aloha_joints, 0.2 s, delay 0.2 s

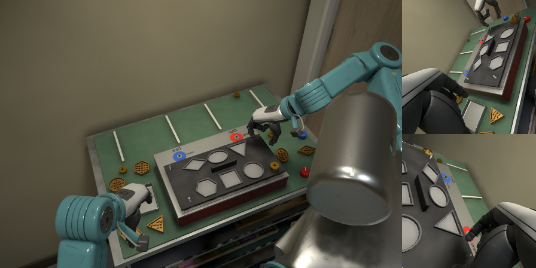R joints 119 53 -86 141 72 -82 74, 435 -145 967, 0 0 -100, 96 27 0, 28, tips 15 17 124, 15 76 125, 7 43 74. L joints 79 73 -26 120 110 -91 -6, 421 290 1046, 0 -1 -100, -57 82 -1, 62, tips 15 6 124, 15 -99 126, 6 -44 74. Torso joints 187. Base. Camera 67 408 1683, 52 -44 -73, -67 -74 -3
[1.376, 1.278, -0.459, 2.086, 1.916, -1.580, -0.108, 0.65, 0.015, 0.006, 0.124, 0.015, -0.099, 0.126, 0.006, -0.044, 0.074, 2.075, 0.926, -1.501, 2.454, 1.264, -1.435, 1.298, 0.29, 0.015, 0.017, 0.124, 0.015, 0.076, 0.125, 0.007, 0.043, 0.074, 0.187, 0.000, 0.000, 0.000]

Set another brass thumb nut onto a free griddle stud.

[1.381, 1.275, -0.459, 2.085, 1.916, -1.584, -0.106, 0.64, 0.015, 0.006, 0.124, 0.016, -0.099, 0.126, 0.006, -0.044, 0.074, 2.029, 1.203, -1.577, 2.380, 1.191, -1.334, 1.098, 0.29, 0.015, 0.017, 0.124, 0.014, 0.076, 0.125, 0.007, 0.044, 0.073, 0.186, 0.000, 0.000, -0.001]
